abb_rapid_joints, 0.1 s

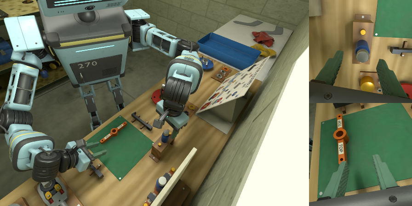R joints 75 28 -41 78 -80 93 -74, 519 -109 54, -30 73 -62, 93 38 0, 42. L joints 120 22 -82 67 -90 100 -30, 611 151 178, 0 0 -100, -97 -24 0, 58. Torso joints 420. Base. Camera 871 -70 701, -57 33 -75, 43 90 7
T_ROB_R: MoveAbsJ [75.1,27.7,-41.2,78.2,-79.7,93.4,-73.9], vmax, fine, tool0;
T_ROB_R: g_MoveTo 42.0;
T_ROB_L: MoveAbsJ [119.7,21.6,-82.2,67.0,-89.7,100.3,-30.2], vmax, fine, tool0;
T_ROB_L: g_MoveTo 58.1;
Set_torso [420.3];
Set_base [0.0,0.0,0.0];

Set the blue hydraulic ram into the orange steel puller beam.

T_ROB_R: MoveAbsJ [74.8,28.0,-41.1,78.8,-79.5,93.5,-73.7], vmax, fine, tool0;
